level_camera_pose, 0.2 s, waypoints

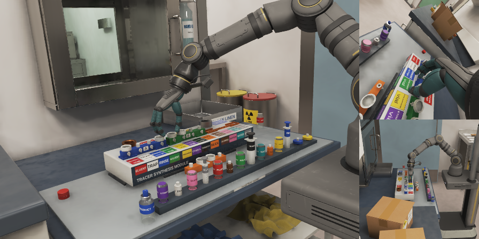R -44 239 830, 3 100 2, -90 4 -43, 32, tips 12 17 105, 21 62 105, 5 62 105. Base. Camera 1145, -2 25 97, 100 7 0
R489560458503600502410504457032t500500500i500500500m500500500 B500500500

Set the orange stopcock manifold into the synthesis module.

R492560457503600503420505440033
